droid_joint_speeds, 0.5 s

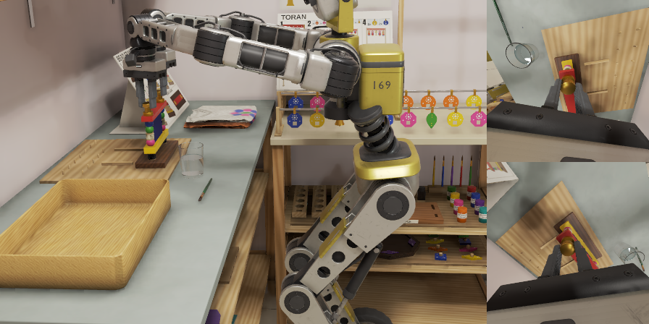R joints 100 13 -86 53 -86 101 152, 567 -103 190, 0 0 -100, -93 36 0, 26. L joints 105 7 -98 51 -75 95 112, 560 55 190, 0 0 -100, 93 -36 1, 26. Torso joints 317. Base. Camera 68 1805 591, 13 -94 -31, -99 -12 -4

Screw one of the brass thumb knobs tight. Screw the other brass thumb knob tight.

[0.00, 0.01, 0.01, 0.01, 0.00, -0.01, -0.10, 0.57, 0.00, -0.01, -0.01, -0.02, 0.00, 0.01, 0.08, 0.61, 0.000, 0.000, 0.000, 0.000]
